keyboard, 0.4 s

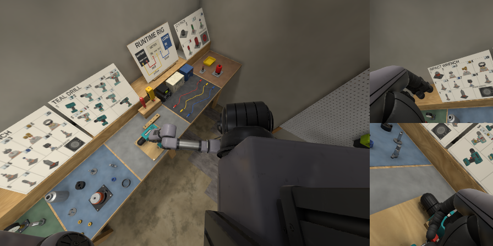R -189 803 277, 1 100 0, -97 1 22, 0, tips 15 36 108, 21 54 110, 5 45 65, -12 42 58, -27 39 52. L -451 225 42, 0 100 0, 99 0 -12, 96, tips 15 12 123, 26 -105 124, 5 -106 125, -16 -106 122, -40 -102 103. Base. Head -83 62. Camera 1723, 0 89 46, 100 0 0

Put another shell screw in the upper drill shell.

R> d1 f3
